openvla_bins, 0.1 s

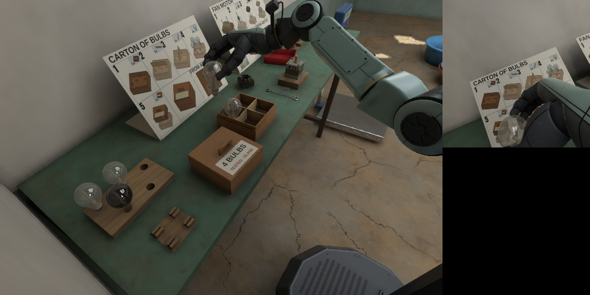R -17 -224 667, -70 69 18, -44 -62 65, 52, tips 19 19 149, 31 88 150, 8 91 150, -13 51 67. Camera 546, -6 -70 -71

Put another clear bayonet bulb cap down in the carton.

140 123 140 128 132 132 82 128 128 128 128 128 128 128 128 128 128 128 128
